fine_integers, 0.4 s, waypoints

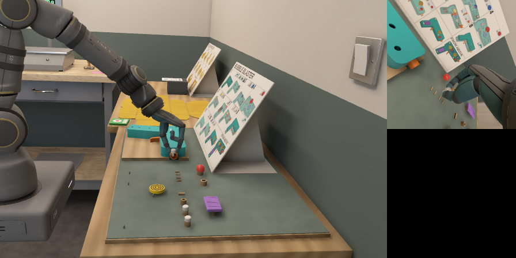R 456 113 84, 5 -18 -98, 100 3 4, 2, tips 13 29 104, 14 49 105, 5 38 53. Base. Camera 402 -820 442, 11 95 -30, 99 -10 5
45584,11330,8383,20757,21367,-1471,192,1275,2896,10429,1421,4914,10521,549,3783,5258,0,0,0

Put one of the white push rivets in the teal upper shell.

44019,24112,8597,20722,21329,-1297,3,1419,4117,10033,1570,3669,10066,549,3785,5246,-2,-6,1
